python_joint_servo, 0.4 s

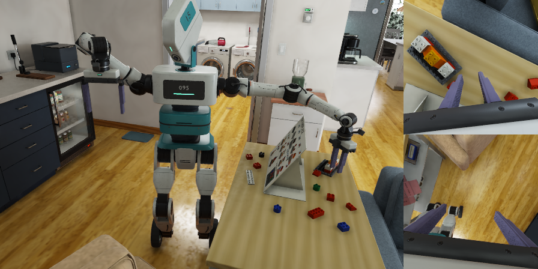R joints -21 135 40 97 -48 94 -147, 407 -303 394, 0 0 -100, 0 -100 0, 128. L joints 30 89 -49 45 -78 76 -118, 260 775 74, -1 0 -100, 95 32 0, 41. Torso joints 348. Base. Camera 1542 114 812, -91 -1 -41, -3 100 3
right.servo_j([-0.371, 2.357, 0.697, 1.693, -0.833, 1.634, -2.572])
right.gripper.move(0.128)
left.servo_j([0.528, 1.547, -0.851, 0.777, -1.356, 1.334, -2.051])
left.gripper.move(0.041)
torso.move(0.348)
base.move(0.000, 0.000, 0.000)

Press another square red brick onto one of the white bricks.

left.servo_j([0.756, 1.368, -0.765, 0.765, -1.679, 1.466, -2.204])
